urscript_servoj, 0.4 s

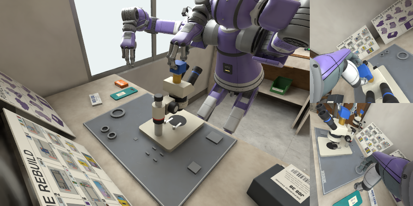R joints 84 86 -34 117 102 -71 -10, 446 -310 217, 0 0 -100, 76 65 0, 48, tips 15 15 125, 24 79 126, 7 79 126, -10 40 66. L joints 143 24 -82 117 75 -99 93, 465 -6 291, 5 -1 -100, -100 -5 -5, 37, tips 15 -21 124, 23 -73 125, 6 -73 124, -10 -43 56. Torso joints 345. Base. Camera 932 361 514, -58 -60 -55, -72 69 -1
servoj([1.4633, 1.4991, -0.5895, 2.0390, 1.7801, -1.2329, -0.1730]) # right
rq_move(126) # right
set_thumb([0.015, 0.015, 0.125]) # right
set_index([0.024, 0.079, 0.126]) # right
set_middle([0.007, 0.079, 0.126]) # right
set_ring([-0.010, 0.040, 0.066]) # right
servoj([2.5045, 0.4170, -1.4277, 2.0476, 1.3124, -1.7346, 1.6316]) # left
rq_move(157) # left
set_thumb([0.015, -0.021, 0.124]) # left
set_index([0.023, -0.073, 0.125]) # left
set_middle([0.006, -0.073, 0.124]) # left
set_ring([-0.010, -0.043, 0.056]) # left
set_torso([0.345])
set_base([0.000, 0.000, 0.0000])

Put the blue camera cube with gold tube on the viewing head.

servoj([1.4645, 1.4988, -0.5886, 2.0387, 1.7804, -1.2344, -0.1727]) # right
set_middle([0.007, 0.079, 0.125]) # right
servoj([2.5070, 0.4117, -1.4215, 2.0375, 1.3227, -1.7416, 1.6244]) # left
rq_move(196) # left
set_thumb([0.020, -0.067, 0.104]) # left
set_index([0.021, -0.048, 0.117]) # left
set_middle([0.005, -0.049, 0.116]) # left
set_ring([-0.010, -0.042, 0.057]) # left
set_base([0.000, 0.000, 0.0003])
